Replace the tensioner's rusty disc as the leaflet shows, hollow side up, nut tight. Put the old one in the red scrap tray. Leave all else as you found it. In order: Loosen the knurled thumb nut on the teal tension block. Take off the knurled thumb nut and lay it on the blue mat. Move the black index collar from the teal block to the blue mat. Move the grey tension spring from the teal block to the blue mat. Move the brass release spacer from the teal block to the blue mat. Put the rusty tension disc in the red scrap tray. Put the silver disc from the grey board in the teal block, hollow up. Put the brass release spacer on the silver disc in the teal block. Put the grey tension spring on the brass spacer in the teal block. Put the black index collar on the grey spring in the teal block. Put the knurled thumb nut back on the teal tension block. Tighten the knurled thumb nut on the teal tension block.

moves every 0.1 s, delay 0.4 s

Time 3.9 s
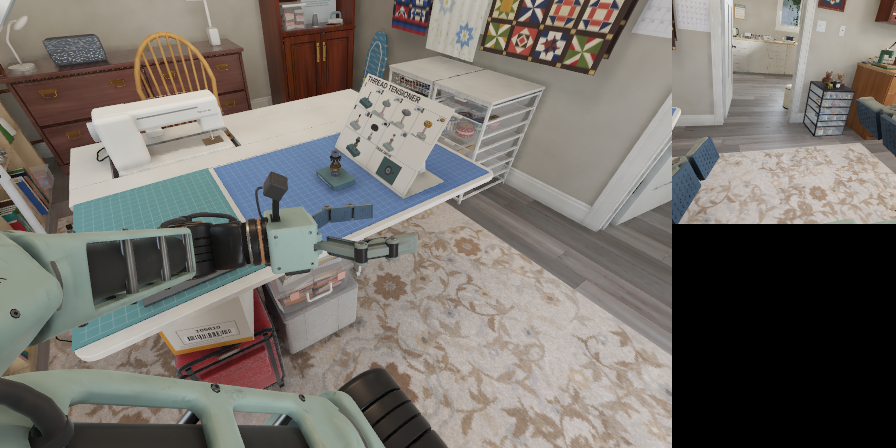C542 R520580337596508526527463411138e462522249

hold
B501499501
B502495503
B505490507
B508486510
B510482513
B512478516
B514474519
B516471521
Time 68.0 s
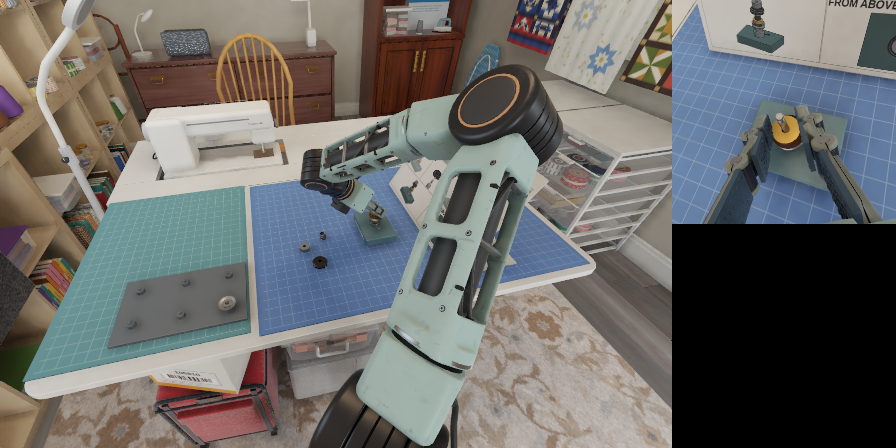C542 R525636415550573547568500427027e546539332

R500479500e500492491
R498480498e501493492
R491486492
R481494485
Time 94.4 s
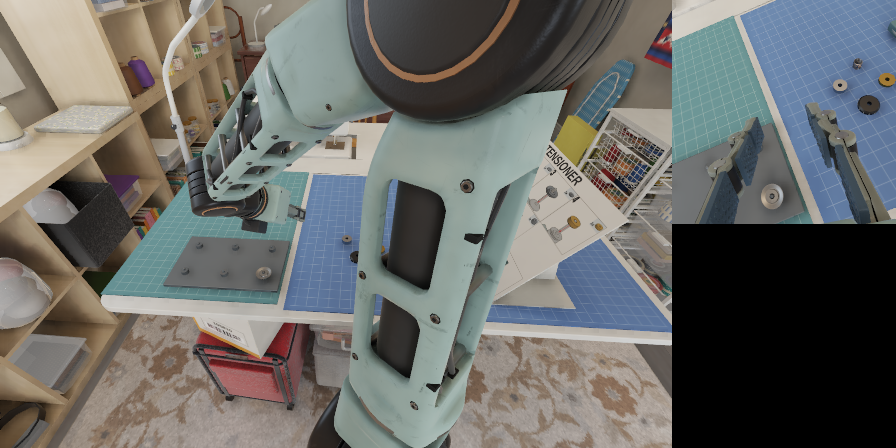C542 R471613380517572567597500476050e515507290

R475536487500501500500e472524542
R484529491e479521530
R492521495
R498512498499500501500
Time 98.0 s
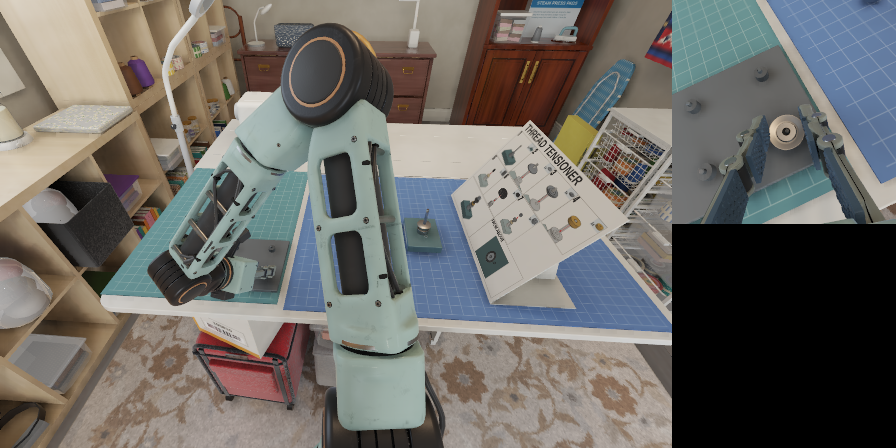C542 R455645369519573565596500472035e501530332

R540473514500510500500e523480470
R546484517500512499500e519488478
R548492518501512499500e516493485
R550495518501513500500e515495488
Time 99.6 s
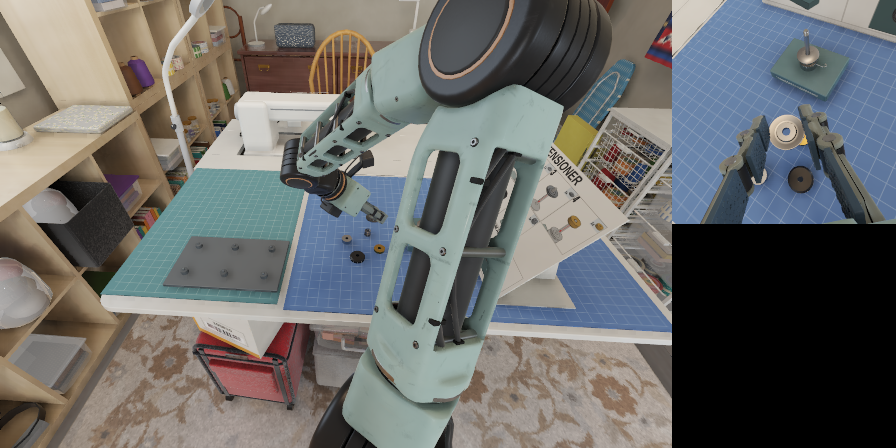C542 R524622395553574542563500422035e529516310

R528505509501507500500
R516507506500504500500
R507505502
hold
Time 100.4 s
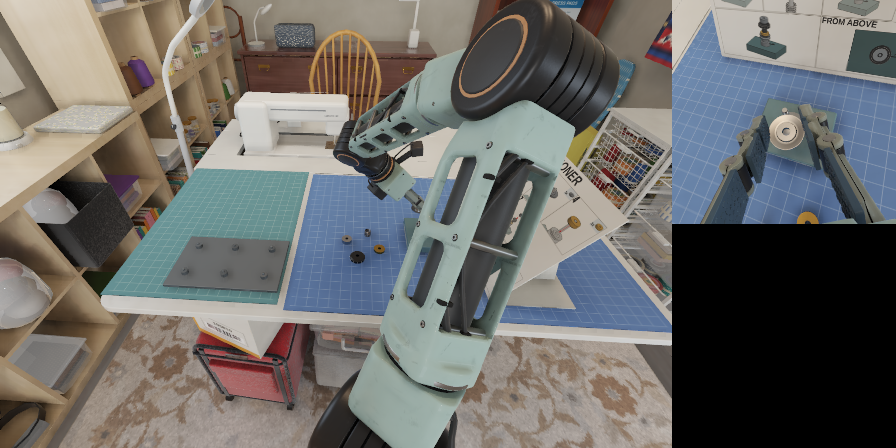C542 R551624404562573529543500410035e539523317

R507501503
R514501505
R517502506
R516501506
R510501504
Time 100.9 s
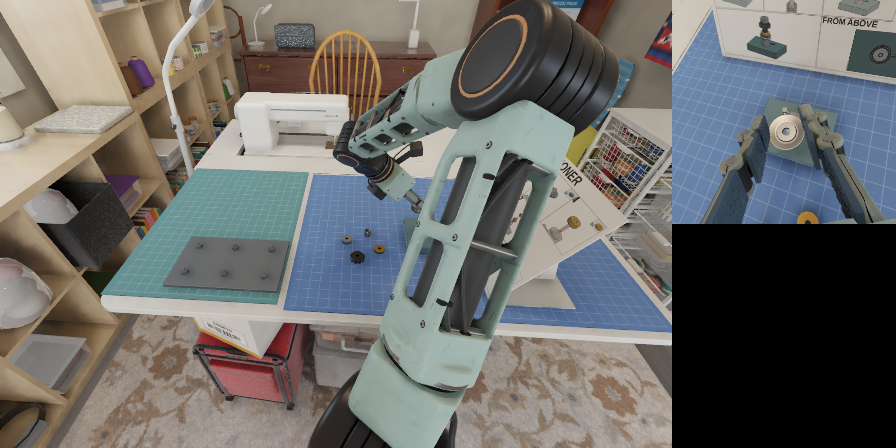C542 R551624404561573529543500410034e539523317

R503500501501500500500
R500499500501500499500
R500500500
hold
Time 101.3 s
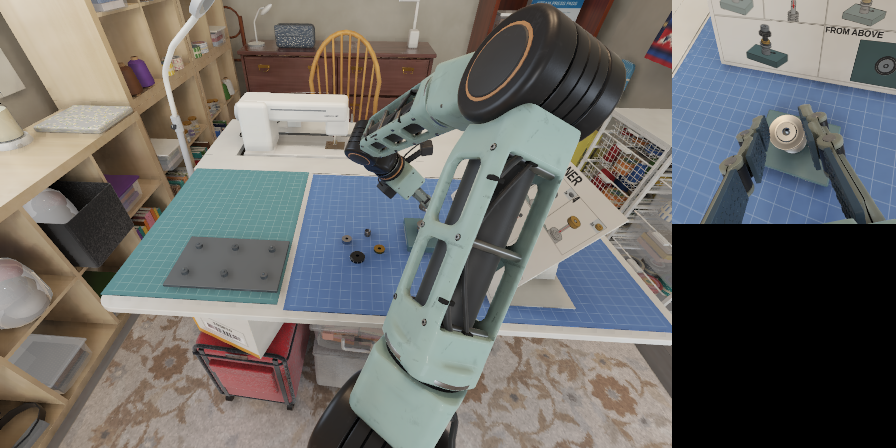C542 R557624407561573529543500410034e541524318

hold
R500501499
R500503500
R500504500499500501500
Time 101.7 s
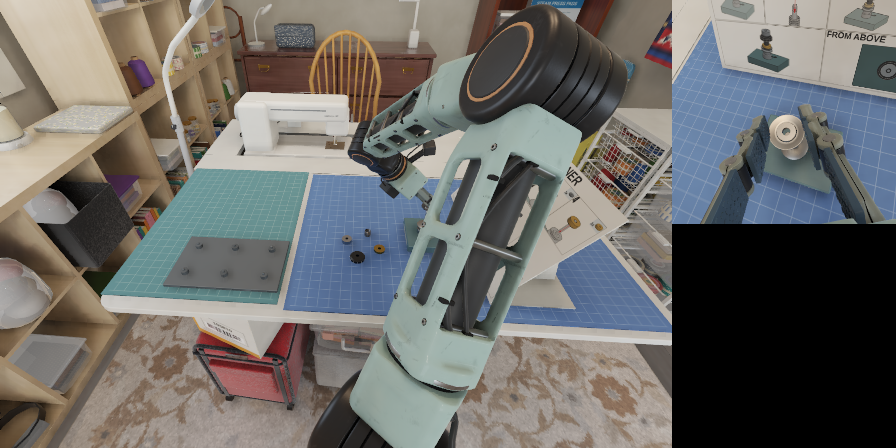C542 R558624407562573530543500410034e541524318

R500505500
R500505500e504504503
R500506500e504504503
R500506500e502503503
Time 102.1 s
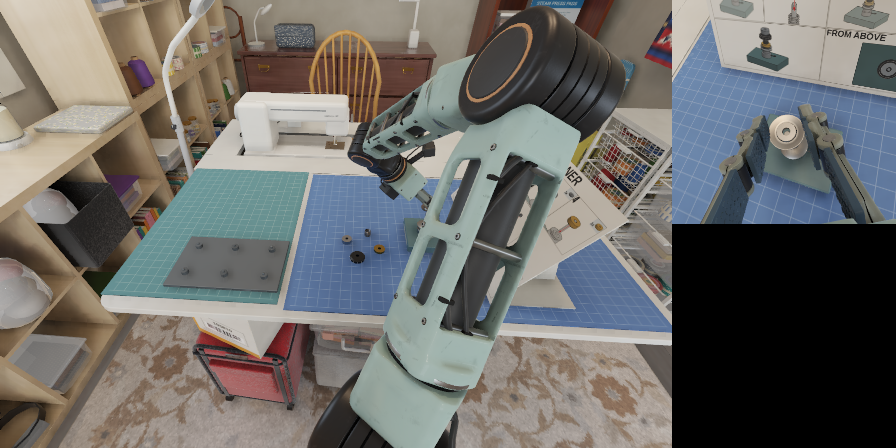C542 R558625407562573530543500410034e541525318

R499505500e501503503
R500505500
R500506500
R500506500
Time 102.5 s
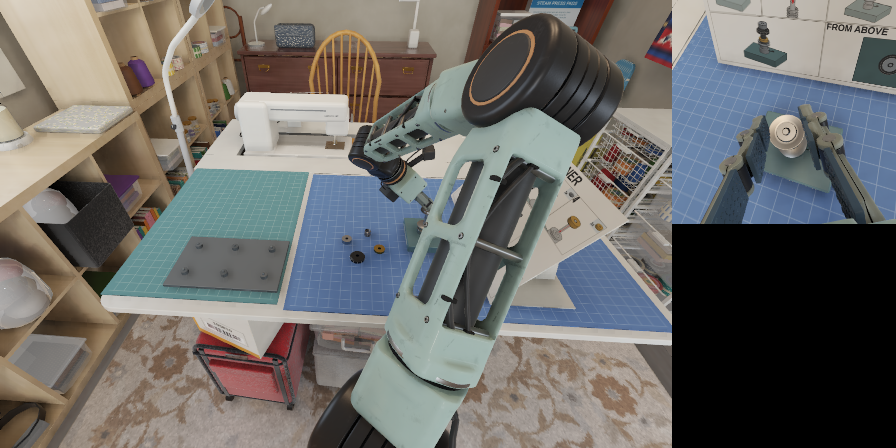C542 R558628407561574529543500410034e543526319

R500505500
R500505500
R500505500
R501505500
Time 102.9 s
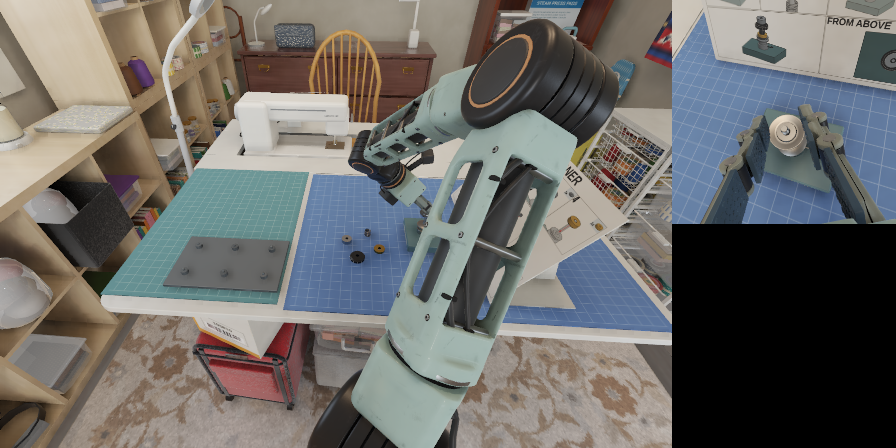C542 R558630407561574529543500410034e543527320

R500505500
R500506500
R500506500
R500506500
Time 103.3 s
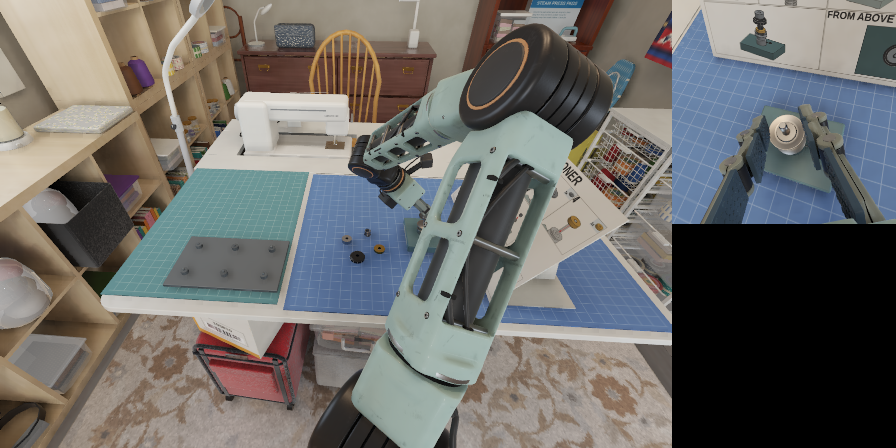C542 R558632407561574529543500410034e544528321

R500505500
R500505500
R500505500
R500505500
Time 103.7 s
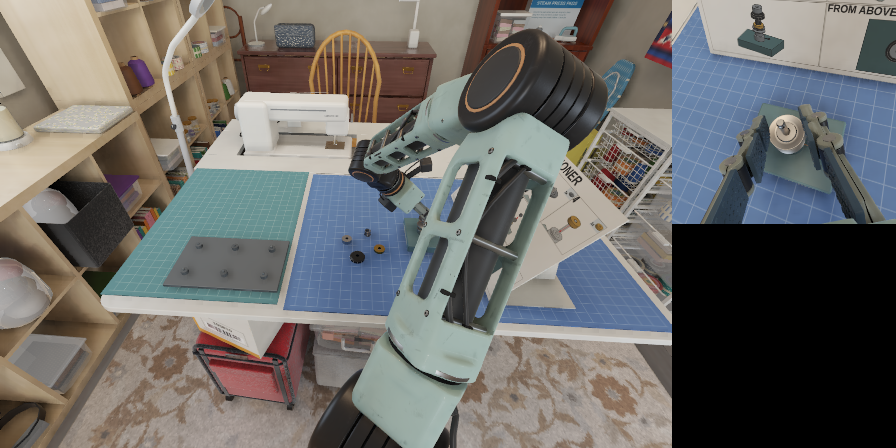C542 R558635407561574529543500410034e544529323

R500505500
hold
hold
R500501500500500500515
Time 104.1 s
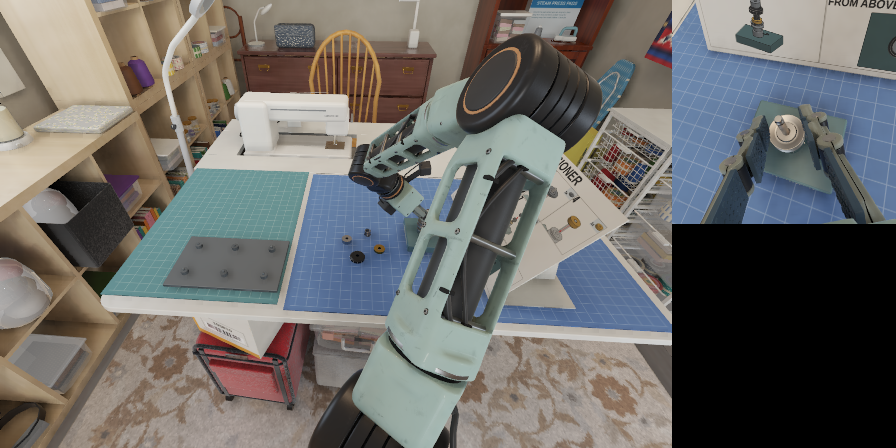C542 R558637407561573529543500410034e544530324

hold
hold
hold
R500499500
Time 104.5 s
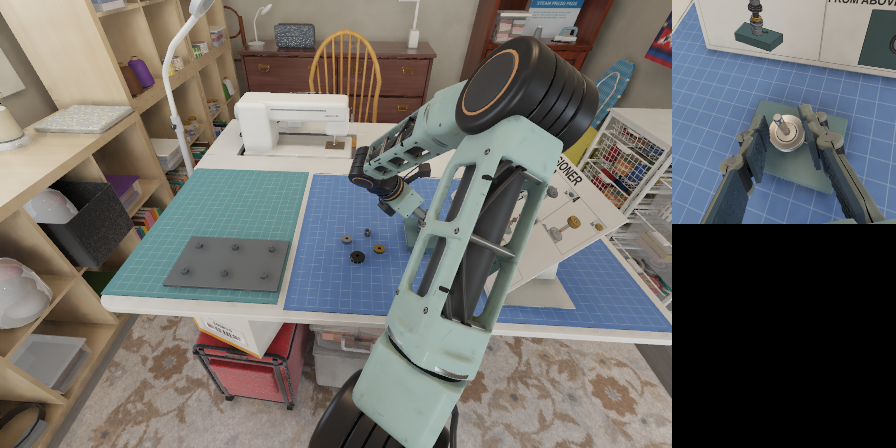C542 R558638407561573529543500410035e544531324

R500492500
R500484500
R500473500e498489487
R497466499e496486484
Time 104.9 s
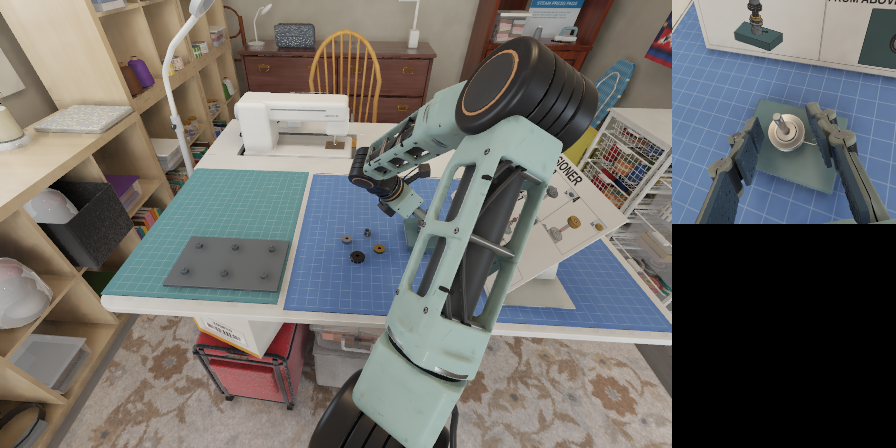C542 R558638407561573529543500410050e544531325

R483473493e490486487
R467487487e485490494
R458501484e483495502
R457510483e484499509
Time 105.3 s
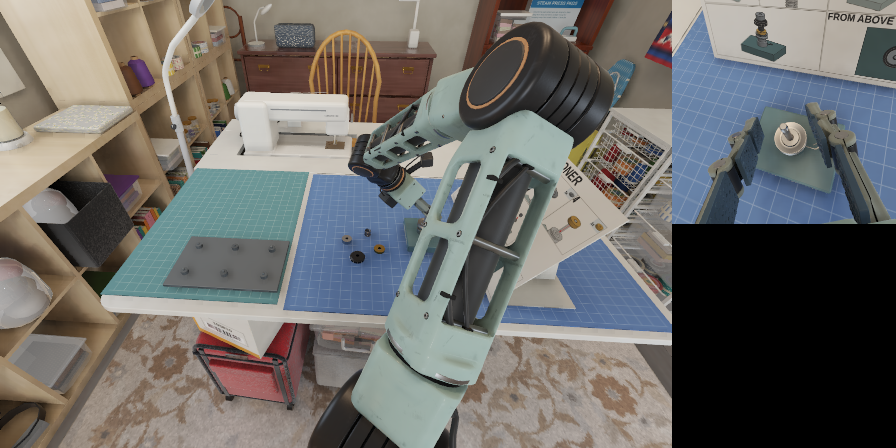C542 R558630407561573529543500410050e543528321

R458518484e486504515
R461524485e488509519
R471529489e491513521
R481530493e495516521
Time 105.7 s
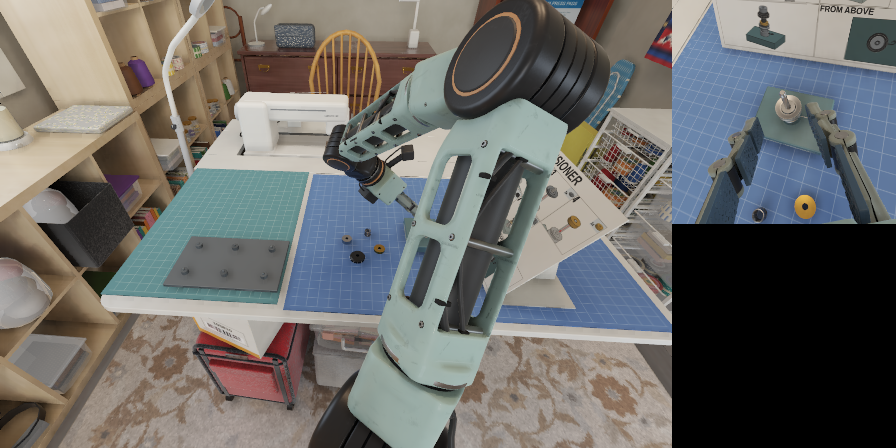C542 R544625401561573529543500410050e538523318

R490526497
R496518498
R499508499
hold
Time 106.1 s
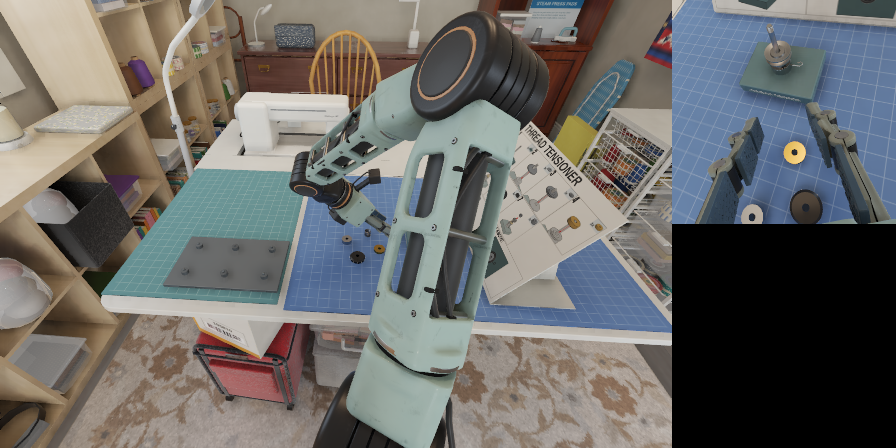C542 R529636395562573529543500410050e532526325

R500500500
hold
R500501500500500500494
R500505500
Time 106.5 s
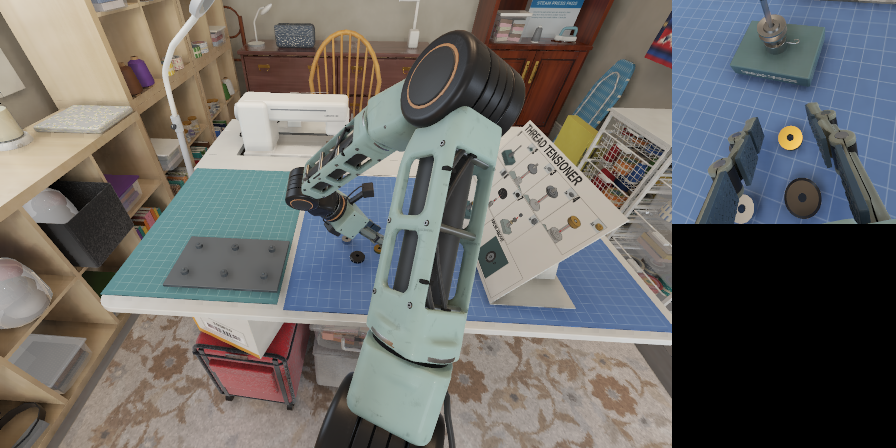C542 R527642395562573529543500410050e531531331

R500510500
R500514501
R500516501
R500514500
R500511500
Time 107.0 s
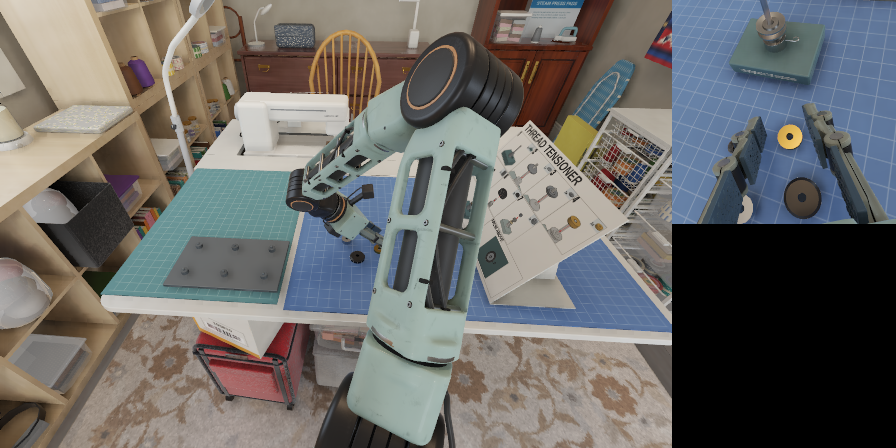C542 R527644395562573529543500410044e531531331

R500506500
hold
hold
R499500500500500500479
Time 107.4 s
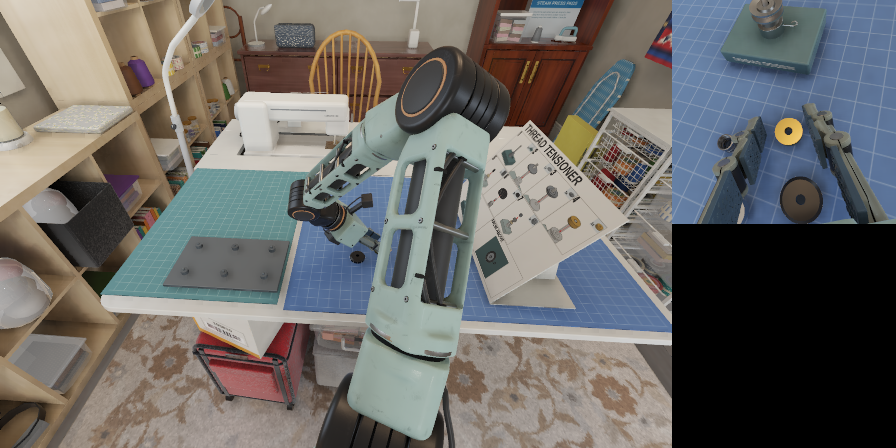C542 R527650395562573529543499410044e531535335

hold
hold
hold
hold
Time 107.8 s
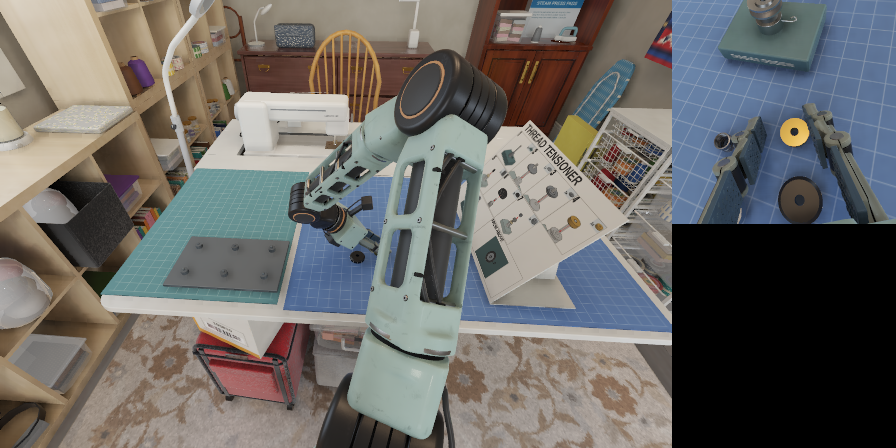C542 R527651395562573529543499410044e531536336

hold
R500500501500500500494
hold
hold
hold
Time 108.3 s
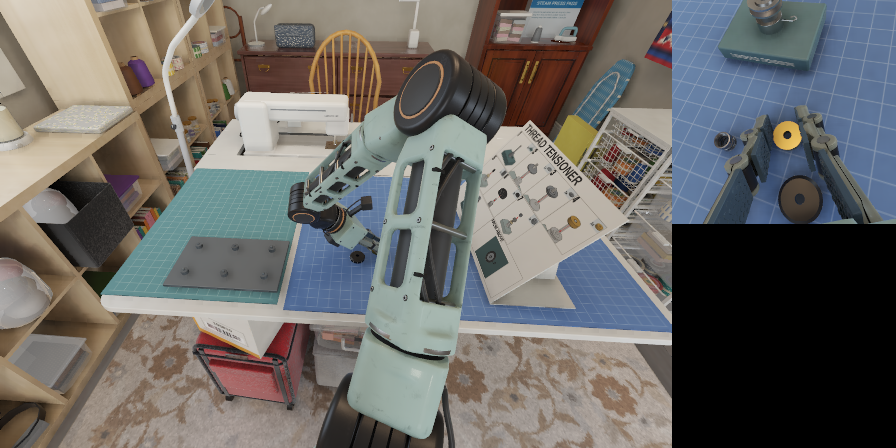C542 R527651395562573529543499410027e531536336

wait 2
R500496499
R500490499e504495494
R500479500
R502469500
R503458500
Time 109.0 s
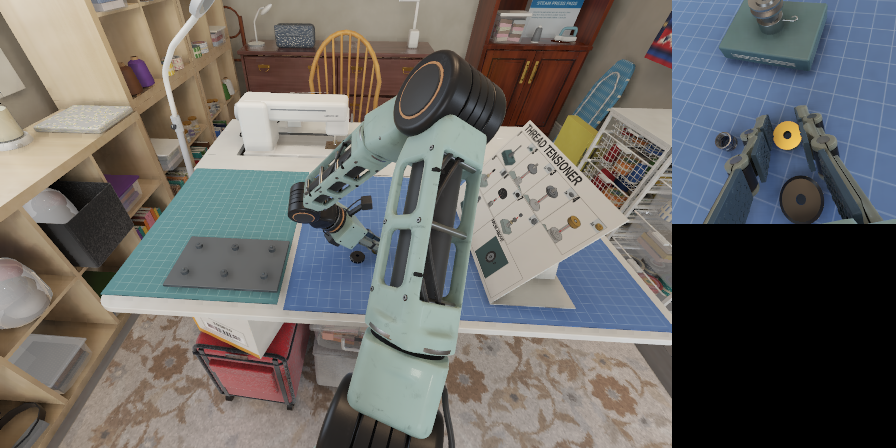C542 R527651395562573529543499410027e531536336

R507452502e501475470
R517453507e506479470
R530463511500501500500e508485475
R540478515e512493484
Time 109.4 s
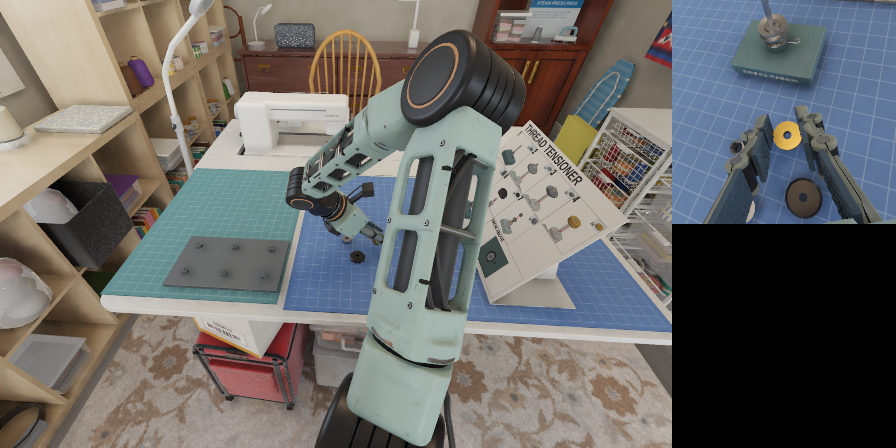C542 R527640395562573529543500410027e531531331

R547488518e516500491
R546498518e517504497
R540503516e515506501
R528507511e511507503
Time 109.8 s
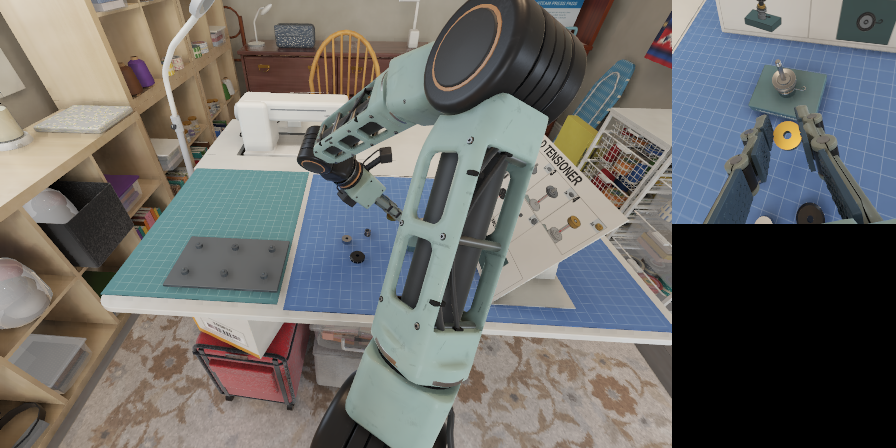C542 R537622399561574529543500409027e533522318

R516510506e508506504
R506506503
hold
hold
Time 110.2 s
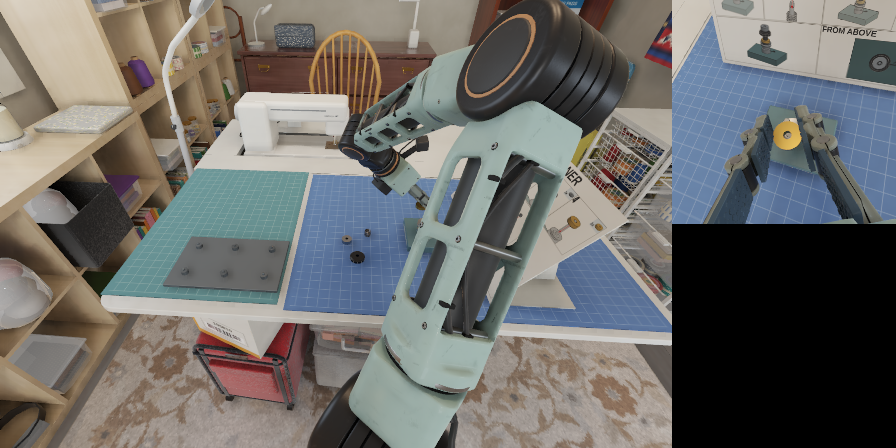C542 R555622406561574528542500409027e540523316

hold
R501501500
R502502501
R503503502500499500500
R501504501
R500505500
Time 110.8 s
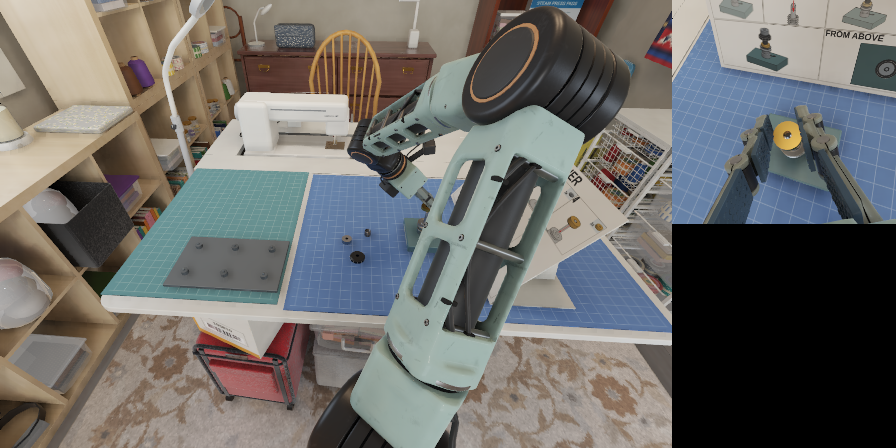C542 R558624407561573529542500409027e542525317

R500506500
R500507500
R500501501500500500500
R500500500
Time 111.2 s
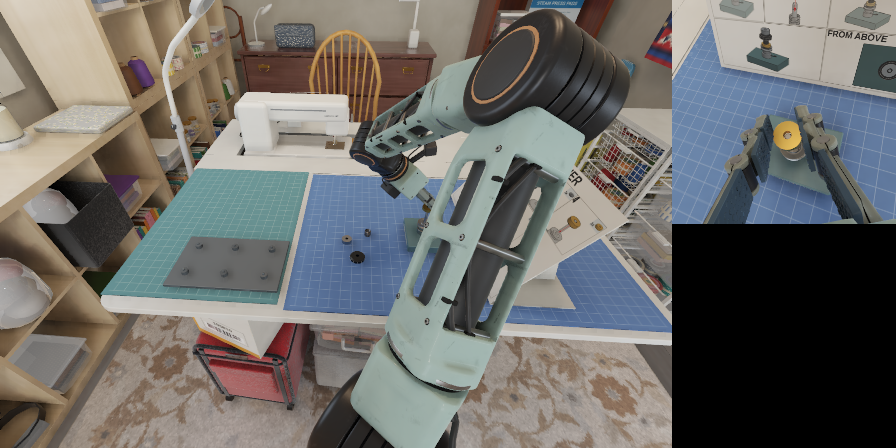C542 R559625407561573529543500410027e543525318

hold
hold
hold
hold
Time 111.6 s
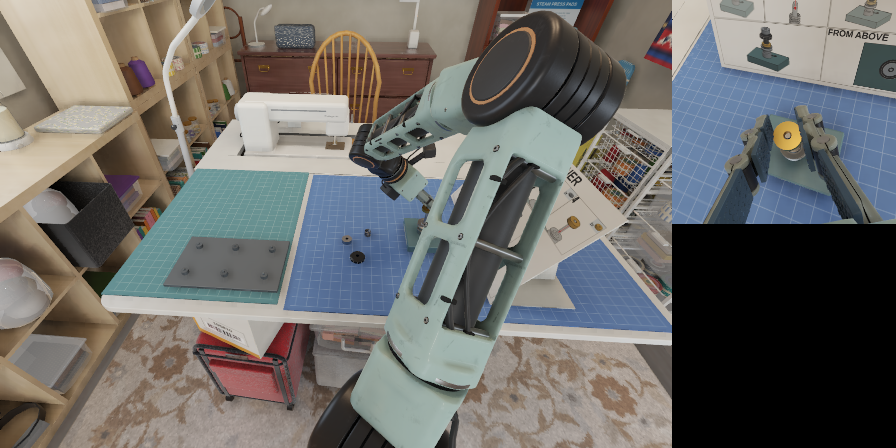C542 R559626408562573530543500410027e542525318

hold
R500496499
R500493500
hold
R500499500499501500500
hold
R500499500500500500500
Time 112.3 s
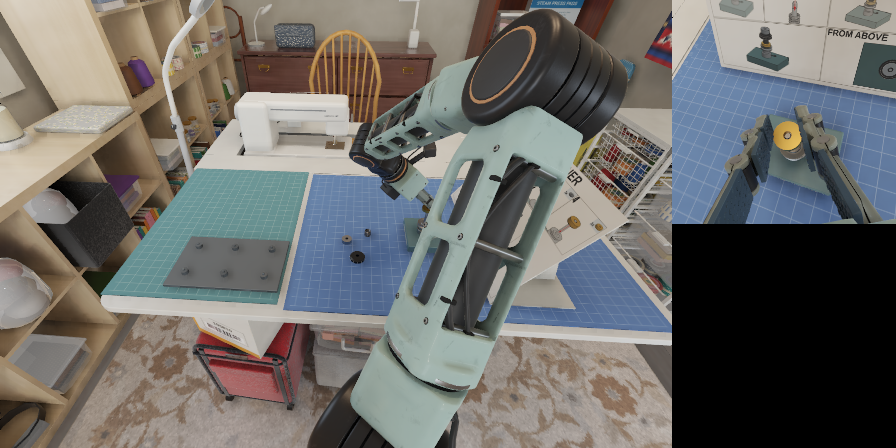C542 R559625407562573530543500410027e542525318

R500500500
R500501501
R500503501
R500505501
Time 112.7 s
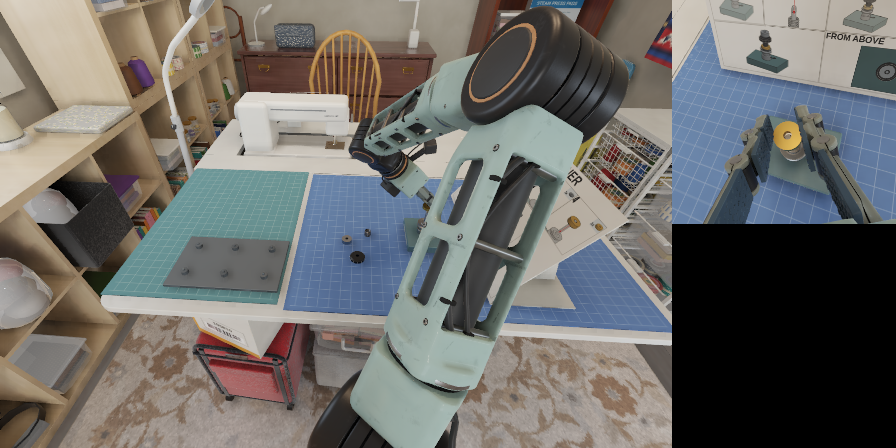C542 R559624407562573529543499409027e542525318

R500505501
R500505500
R500505500
R500506500
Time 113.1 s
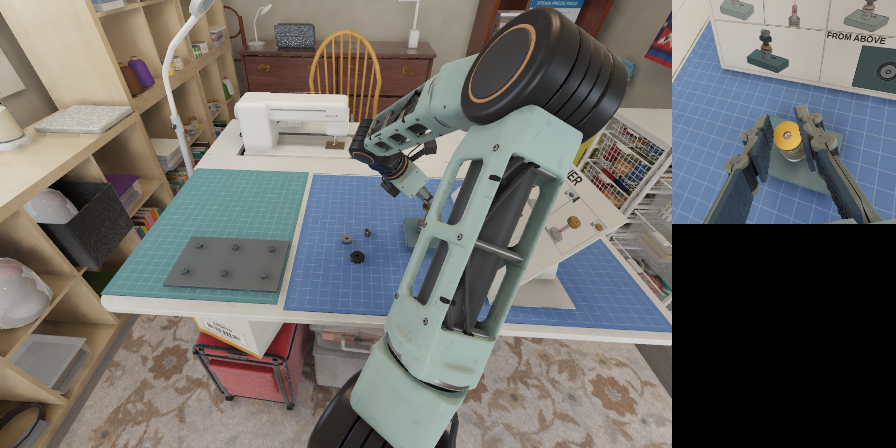C542 R559624408562573529543500410027e542525318

R500506500
R500505499
R500505500
R500506500
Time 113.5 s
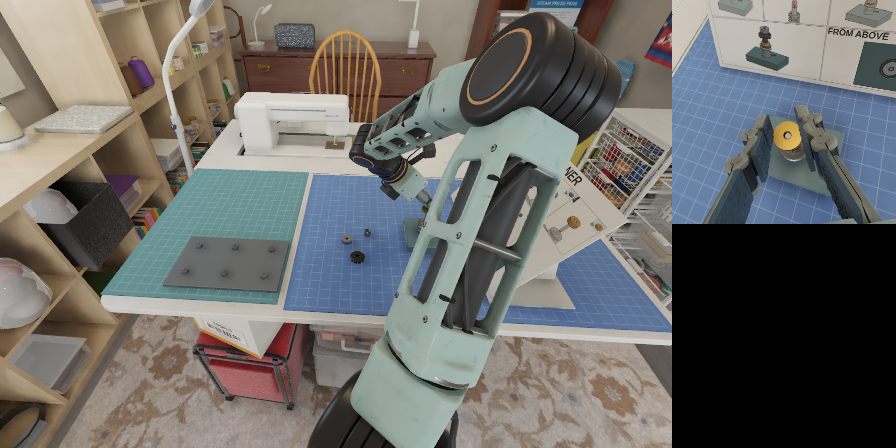C542 R559627408562573529543500410027e542526319

R500506500
R500505500
R500505500
R500505500
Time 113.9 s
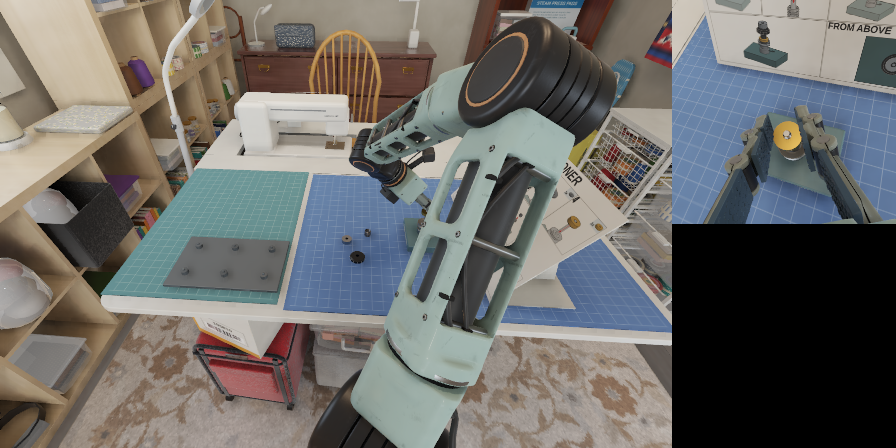C542 R559629408562573529543500410027e543527320

R500505500
R500505500
R500506500e504503502
R500506500e504503502
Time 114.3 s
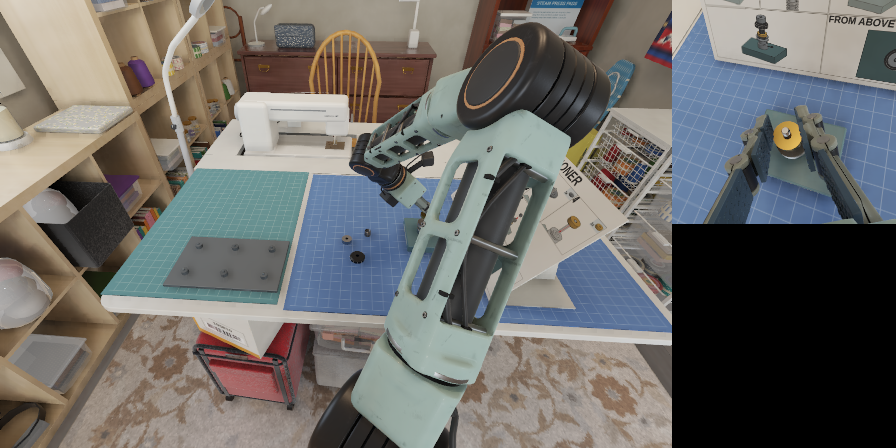C542 R559632408562573529543500410027e543528322

R500505500501500500500e503503502
R499504500
R500504500
R500503500
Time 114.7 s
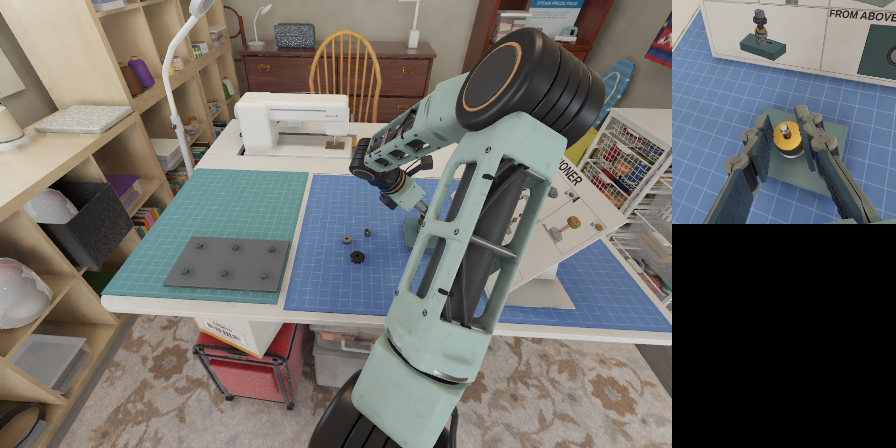C542 R559634408562573529543500410027e544529323

hold
hold
R500500500500500500517
hold
